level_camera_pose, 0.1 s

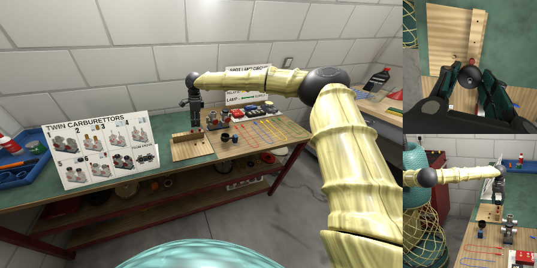R -37 447 668, -1 100 0, -12 0 99, 48. Camera 591, 0 63 78, 100 0 0
R491612417499600500488500599048

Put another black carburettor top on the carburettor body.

R496610423499600501457499590045
